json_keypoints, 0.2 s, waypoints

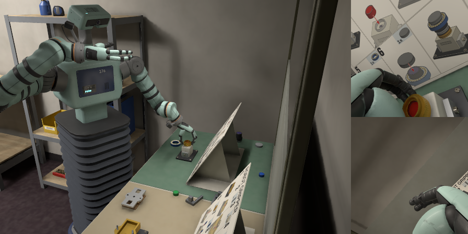R 492 -93 1446, -10 99 5, 97 10 -22, 81, tips 13 -10 103, 18 89 104, 3 90 105. L 400 307 926, -1 -1 -100, -60 -80 1, 40, tips 13 -13 105, 20 -65 105, 5 -65 106. Base. Camera 1325 -565 1589, -70 60 -38, 65 76 0
{"right": {"points": [504.1, -212.0, 1439.9, 443.8, -98.0, 1456.8, 541.2, -87.4, 1434.3], "thumb": [12.6, -10.3, 103.3], "index": [17.8, 89.0, 104.3], "middle": [3.4, 89.6, 105.3]}, "left": {"points": [400.7, 308.8, 1045.8, 382.0, 283.6, 926.2, 418.1, 331.4, 925.5], "thumb": [13.2, -12.6, 104.6], "index": [20.3, -64.9, 105.3], "middle": [5.3, -65.2, 105.5]}, "base": [0.0, 0.0, 0.000]}

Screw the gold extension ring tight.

{"right": {"points": [503.9, -212.1, 1440.0, 443.5, -98.1, 1456.9, 541.0, -87.5, 1434.4]}, "left": {"points": [400.8, 307.1, 1045.8, 384.4, 286.0, 925.9, 415.8, 328.7, 925.8], "thumb": [12.2, -16.6, 104.6], "index": [20.3, -62.8, 105.2], "middle": [5.4, -61.4, 105.5]}}
